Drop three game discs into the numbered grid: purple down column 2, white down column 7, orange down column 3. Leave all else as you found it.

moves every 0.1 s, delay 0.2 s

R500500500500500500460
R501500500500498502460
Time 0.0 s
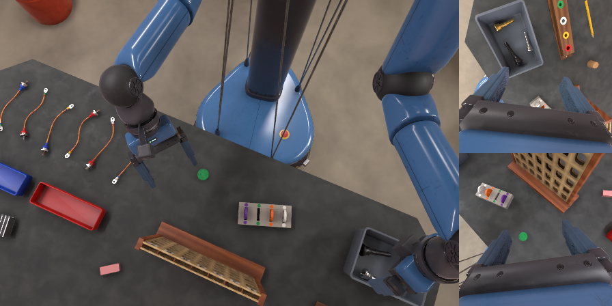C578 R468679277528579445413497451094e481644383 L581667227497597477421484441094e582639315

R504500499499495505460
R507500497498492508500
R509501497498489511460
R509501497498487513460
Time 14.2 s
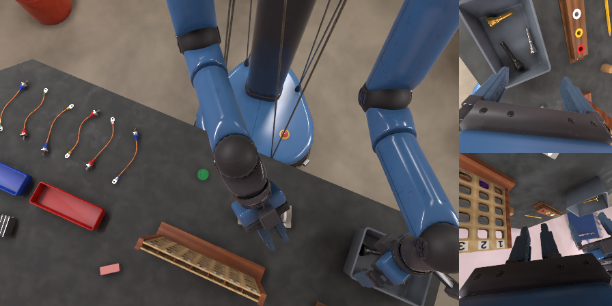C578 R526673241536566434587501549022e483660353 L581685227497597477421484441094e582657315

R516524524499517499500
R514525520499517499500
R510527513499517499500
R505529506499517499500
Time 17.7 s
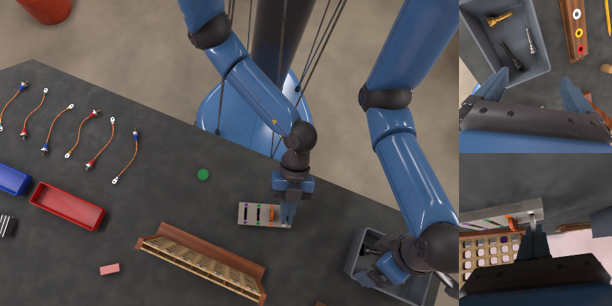C578 R536705250495562422600500494005e488660358 L581685227497597477421484441094e582657315

R474467492499484499500
R467469490499483499500
R464471490499483500500
R463472490499484500500
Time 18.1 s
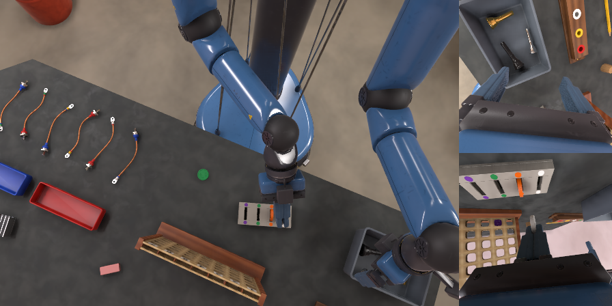C578 R530690248512562422599499514005e482661362 L582685227497597477421483441094e582657315

R464472490498484500500
R465472490498483500500
R464472490499483499500
R463472490499483499500
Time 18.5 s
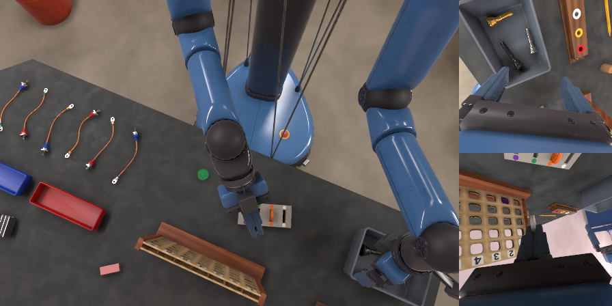C578 R513678244531560427592499538005e479662363 L581684227497597477421483441094e582657315

R463472491499483500500
R462474492500483500500
R460476494500483500500
R458480497499483500500
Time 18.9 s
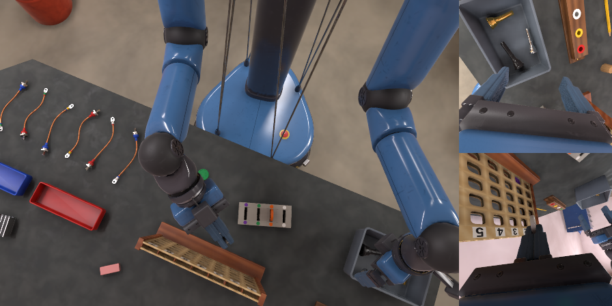C578 R497665240550558436579499561005e475660351 L581685227497597477421483441094e582657315

R457485500499482499500
R456492503500483499500
R456499503500484500500
R467504496499486500500
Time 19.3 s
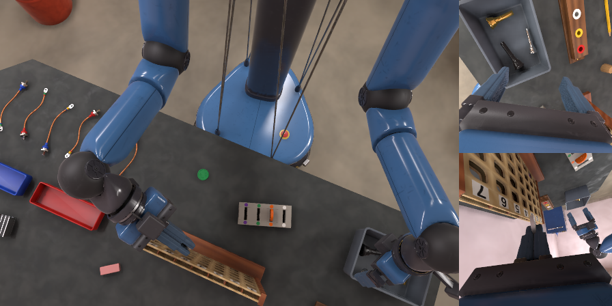C578 R479656238566557451560499580005e464654336 L581685227497597477421483441094e582657315

R480506490499489500500
R491505491500494500500
R497502496
R500501499500500501500
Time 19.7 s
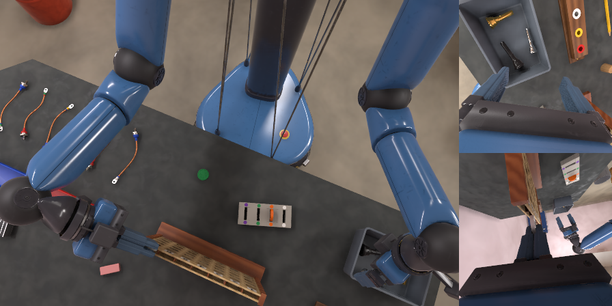C578 R464657237575556466541500591005e454646326 L581684227497597477421484441094e582657315

hold
hold
hold
hold
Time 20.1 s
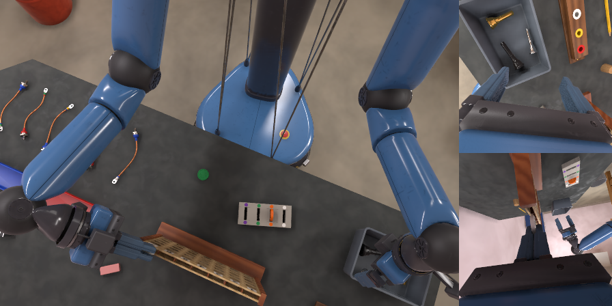C578 R463658235576557467540500592005e453645324 L582685227497597477421483441094e582657315

hold
R501502500
R501504500500499500500
R500505500
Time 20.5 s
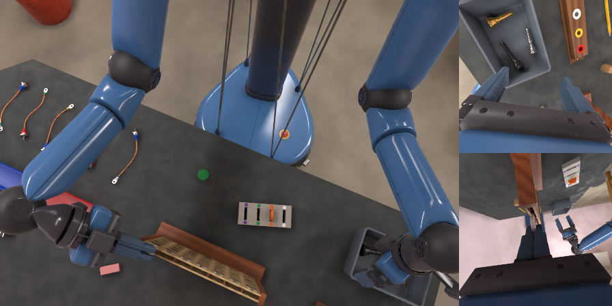C578 R463658235576557467540500592005e453645324 L581685227497597477421484441094e582657315

R500505500
R500505500
R500505500
R500505500
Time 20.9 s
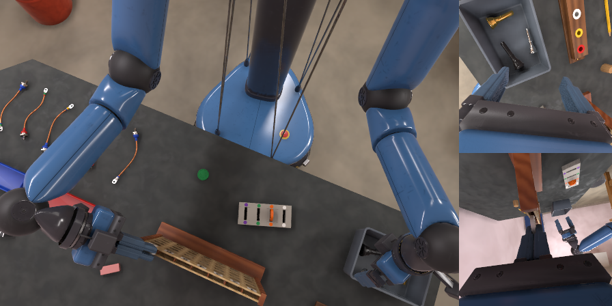C578 R463660235576557468539500592005e453645324 L581684227497597477421484441094e582657315

R500503500
R500501500
hold
hold
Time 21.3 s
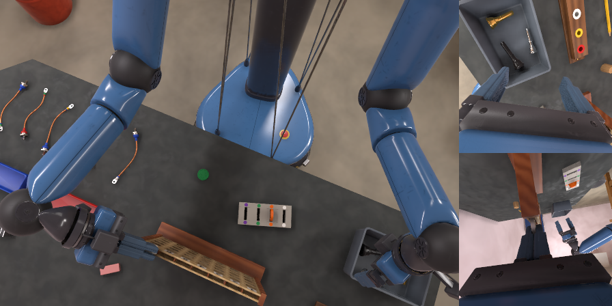C578 R463662235576557468539500592005e453645324 L581685227497597477421484441094e582657315

R500500500500500500517
hold
hold
hold
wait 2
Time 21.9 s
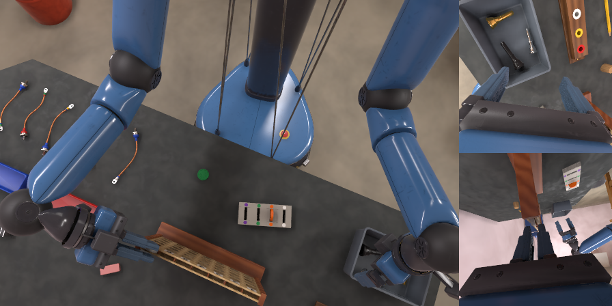C578 R463663235576557468539500592020e453645324 L581685227497597477421484441094e582657315

R502495500500502500500
R506487500500506500500
R516487502501511500500
R531494506501515500500
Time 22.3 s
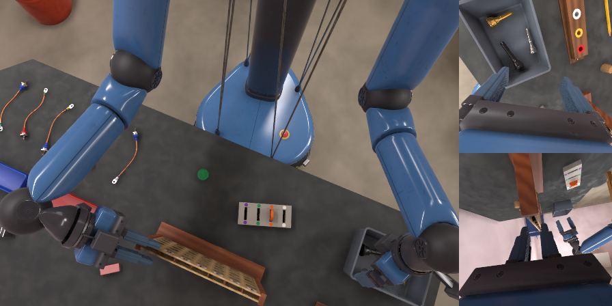C578 R464661235575557466541500591022e454645325 L581685227497597477421484441094e582657315

R540501508501517501500
R543507510501517501500
R542511511501517500500
R541515513501517500500
